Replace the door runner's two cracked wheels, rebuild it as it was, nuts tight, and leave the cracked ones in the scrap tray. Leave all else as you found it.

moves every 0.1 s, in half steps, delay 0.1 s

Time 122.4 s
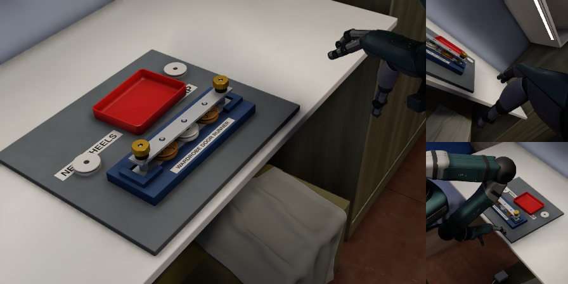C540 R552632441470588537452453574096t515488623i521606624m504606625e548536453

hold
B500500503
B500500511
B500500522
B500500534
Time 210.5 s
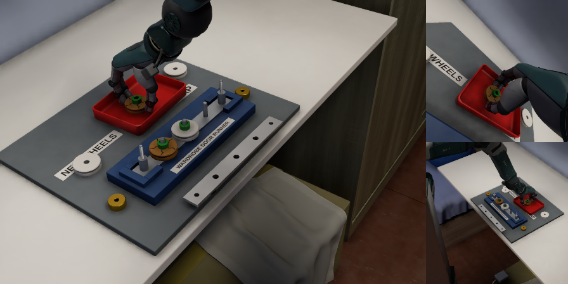C540 R458651457497600502419497559041t515519624i524574625m507575625e519522418

R500500500i500503500m500503500
hold
Rt500498500
Ri500501500
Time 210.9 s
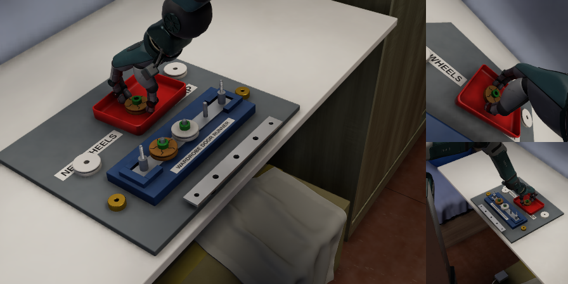C540 R458651457497600502419497559047t515516624i524577625m507578625e519522418

hold
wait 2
R502476502
R507456511500502500500t500497500i499503500m500503500
R519452539500508500500
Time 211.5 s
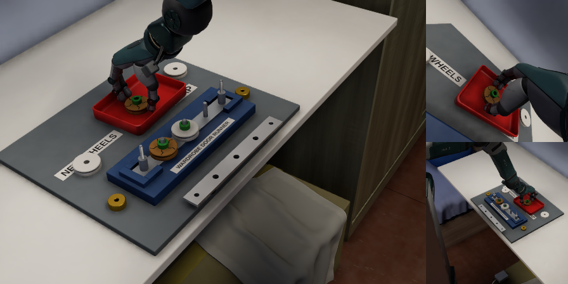C540 R458649458497600502419497559048t515515624i524578625m507578625e519521418

R535466566500514500500
R545482583500516500500
R548494590500516500500
R546508587500516500500
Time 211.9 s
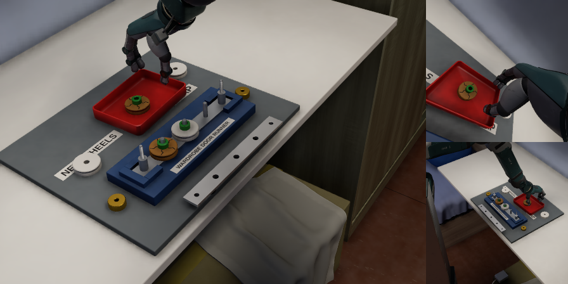C540 R467643473497600502426497567053t515513624i523581625m507581625e525515425

R543516581500516500500
R534524561500512500500
R523526538
R512518518502502500500
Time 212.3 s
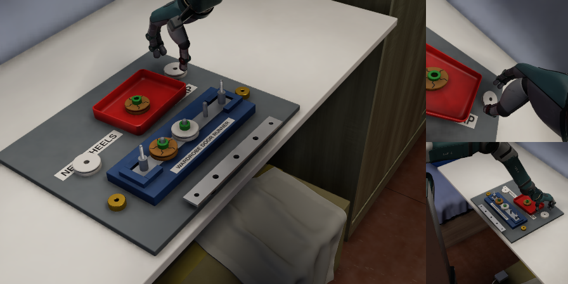C540 R473646485498600502432497573053t515513624i523581625m507581625e530520430

hold
hold
hold
R500508500
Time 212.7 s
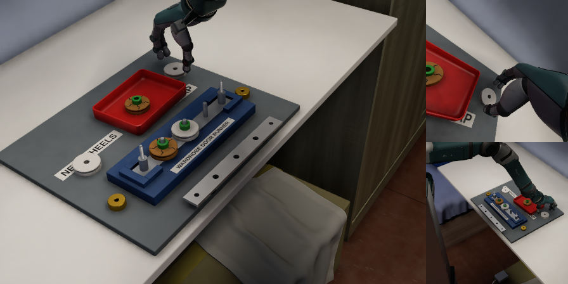C540 R474648486498600503432496573053t515513624i523581625m507581625e531523431

R500516500
R500520500
R500516502t500501500
R502514500t501505500i500498500m499498500
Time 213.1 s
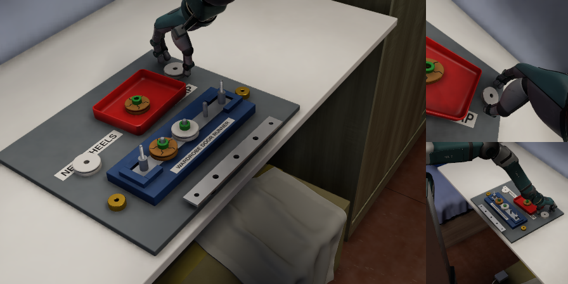C540 R474651486498600503432496573053t515513624i523581625m507581625e531525431

R500510500t500503500i500497500m500497500
Rt500504500i500498500m500498500
Rt500501500i500498500m500498500
Rt500504500
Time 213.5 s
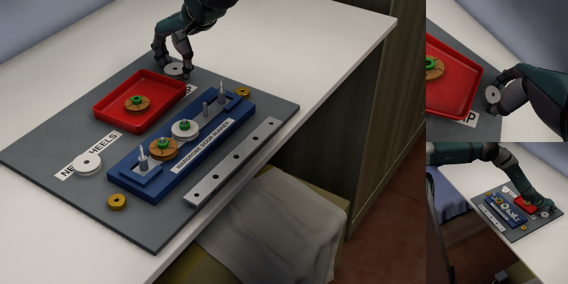C540 R474652487498600503432496573047t515516624i523578625m507578625e531528430

Rt501508499i500497500m500497499
Rt501511499i500495500m500495499
R500502500t501510499i500495500m500495499
R500498500t500508499i500494499m500495499
R500486500t500509498
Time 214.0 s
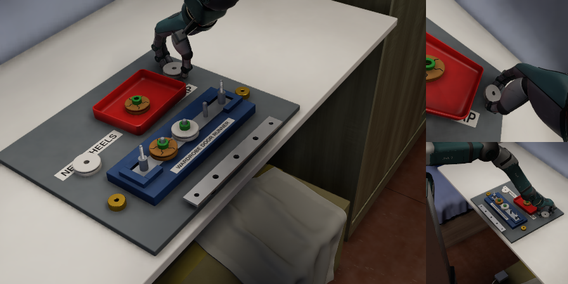C540 R474652486498600503432496573040t515521624i524576625m506575625e531528430

R500476500i500494499
R500478500t501509499m500496500
hold
hold
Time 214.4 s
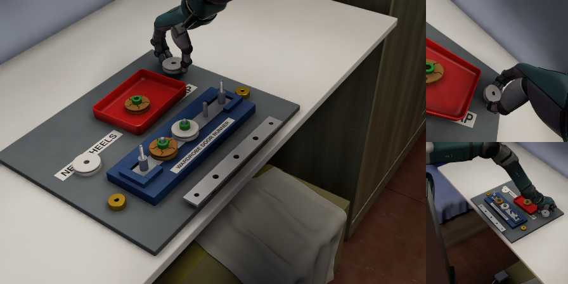C540 R474649486498600503432496573039t515521624i524575625m507575625e531524431

hold
R503478490
R510456475500498500500
R519444450500496500500
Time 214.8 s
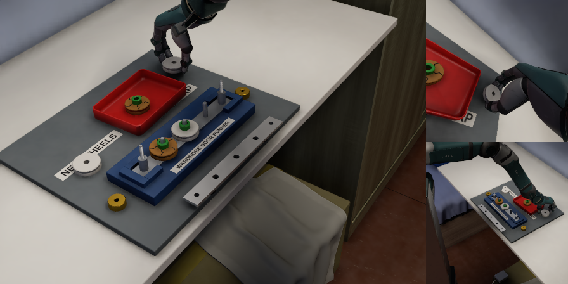C540 R474648486498600503432496573039t515521624i524575625m507575625e531522431

R528450429500494500500
R532458414498494500500
R533468406498492498500
R536480402498490498500
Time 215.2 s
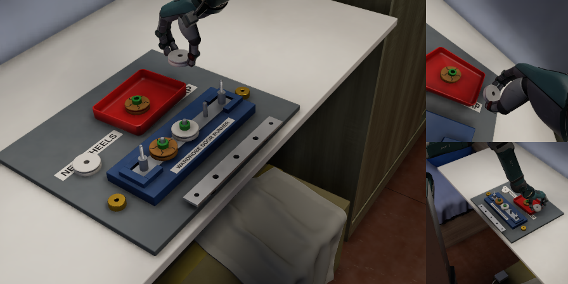C540 R479637473497600503430496571039t515521624i524575625m507575625e529506428

R536488402498490500500
R536498404498490500500
R533506412498490500500
R524516433500492500500
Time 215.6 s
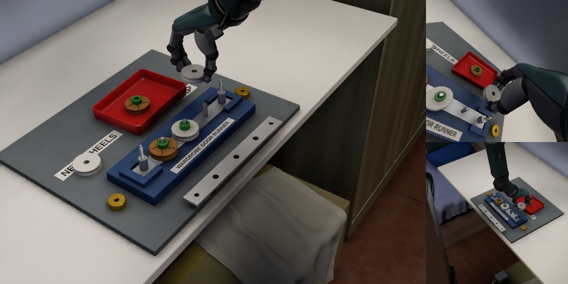C540 R487634453497600503425496566039t515521624i524575625m507575625e526497423

R514522456
R505516477498498500500
hold
hold
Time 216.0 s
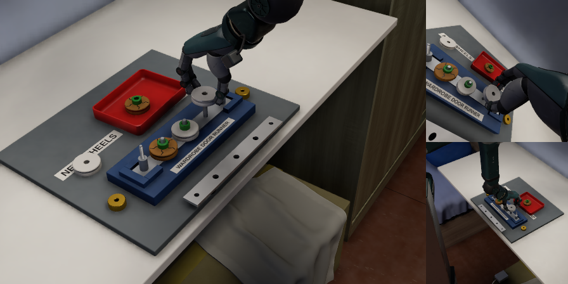C540 R490638443497600502423496563039t515521624i524575625m507575625e524499421

R500500500
Rt502510498i499495499
R500504500
R500506500500498500500
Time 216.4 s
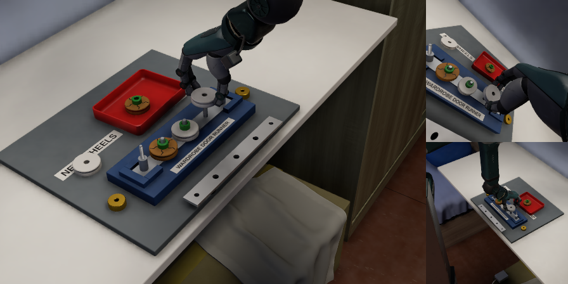C540 R490638443497600502423497563039t516521624i524575625m507575625e524498421

R500510500
R500512500
R500520500500500500500
R500526500
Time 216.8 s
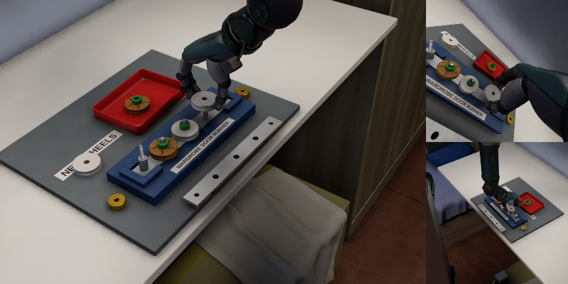C540 R490640443498600502422497563039t516521624i524576625m507575625e523500421

R500530500
R500526500
R502516500
hold
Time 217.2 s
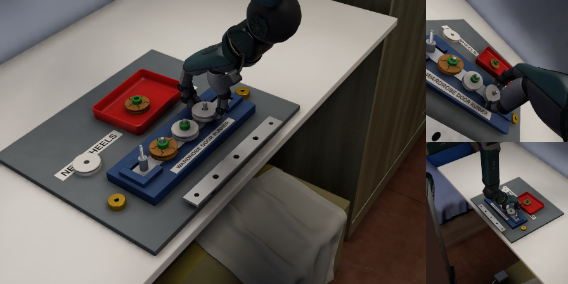C540 R490646443498600502422497563039t516521624i524576625m507575625e523506421

R500500500
hold
Rt500507499i499496500
Rt500502500i500499500m500499500
Rt500499500i500501500m500501500
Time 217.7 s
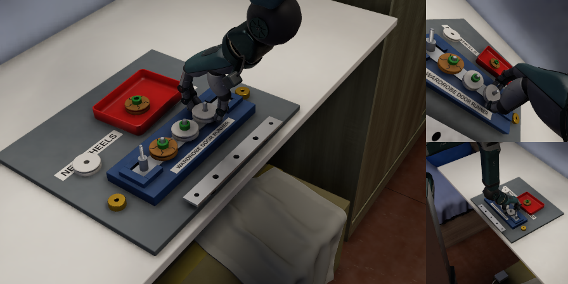C540 R490646443498600502422497563040t516521624i524576625m507575625e523507422

Rt500497500i500503500m500503500
Rt500495500i500505500m500505500
Rt500493500i500506500m500506500
Rt499495500i500502500m500504500
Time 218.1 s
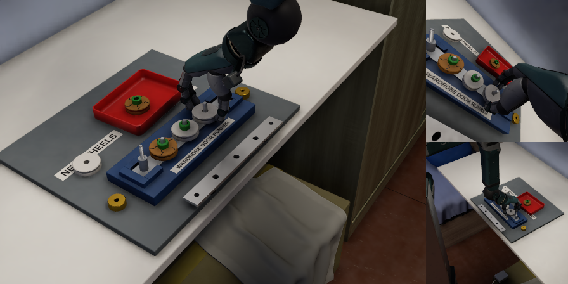C540 R490646443498600502422497563047t516517624i524580625m507579625e523507422

Rm500501500
R500496500t499498500i500499500m499500500
R499478496
R493460491500498500500t500499500
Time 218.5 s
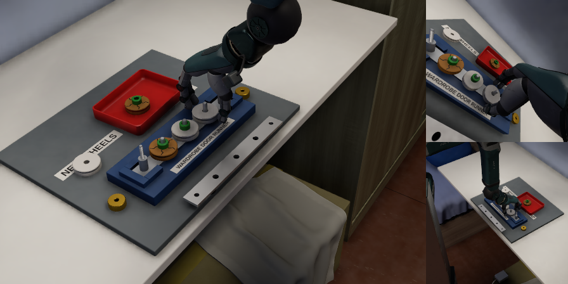C540 R490645443498600502422497563053t515513624i524581625m506581625e523506422

R478452471500492500500
R465456451500486500500m501500500
R451472434500482500500
R446492428500480500500
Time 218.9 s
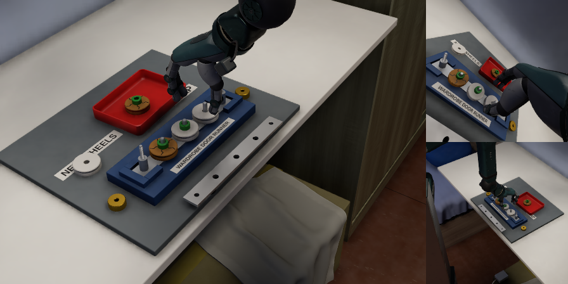C540 R485636436497600502418496557054t515512624i524581625m506581625e521498417

R447510430500480500500
R452522437500482500500
R464526453500488500500
R478526469500492500500
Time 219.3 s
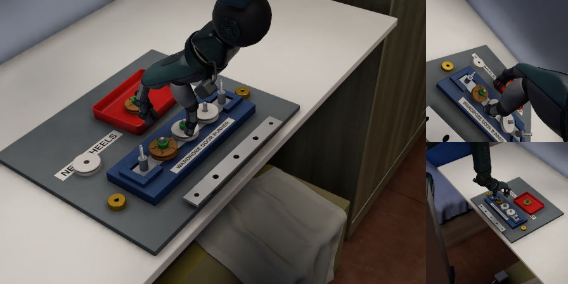C540 R474639422497600502411497545054t515512624i524581625m507581625e514500406

R490516484
hold
hold
hold
R498508498
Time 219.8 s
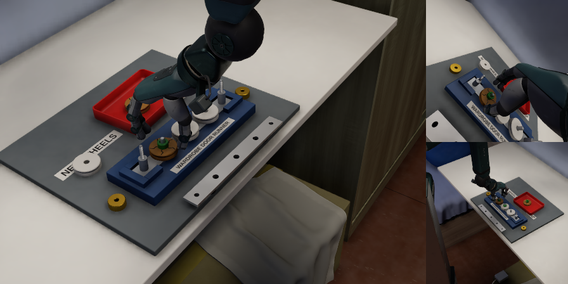C540 R473642420497600502410497544054t515512624i524581625m507581625e513503405

R500516500
R500520500
R500518500t500504500i500496500m500496500
R500514498i500498500m500498500
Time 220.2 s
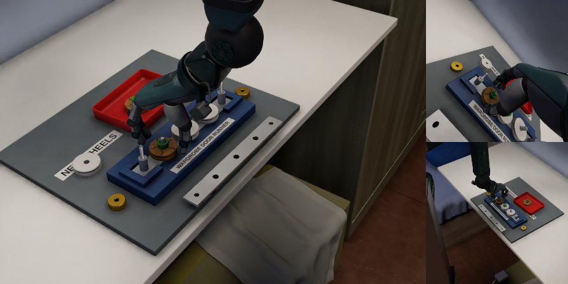C540 R473645420497600502410497544054t515512624i524581625m507581625e513505405

R500510500i500497500m500497500
Rt500503500m500498500
Rt500499500i500500501m500499500
Rt499500500i500499500
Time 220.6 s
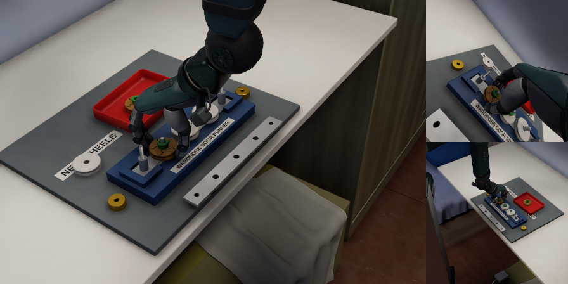C540 R473646420497600502410497544047t515516624i524578626m507577625e512507405

Rt500504500i500495500m500495500
Ri500494500
Rt500505500i500495500m500495500
Rt500501500i500499500m500499500
Rt500505499i500498499m500498499
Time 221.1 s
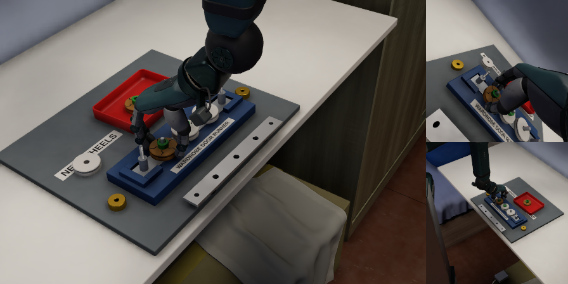C540 R473646420497600502410497544041t515518625i524574626m507574626e512507405

Rt501510498i499496499m500496498
Rt501512498i499495499m499495498
hold
R500494500i500494499m500495499
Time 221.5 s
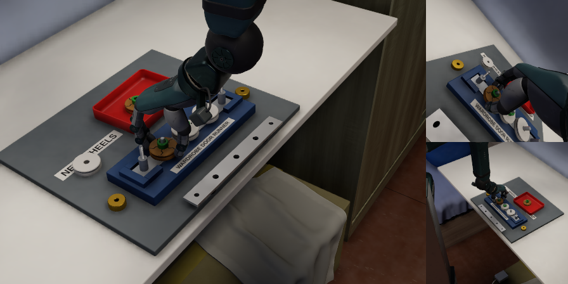C540 R473646420497600502410497544040t515519624i524574625m506573625e512507405

R500486500
R500478500
R500474498
R500472498
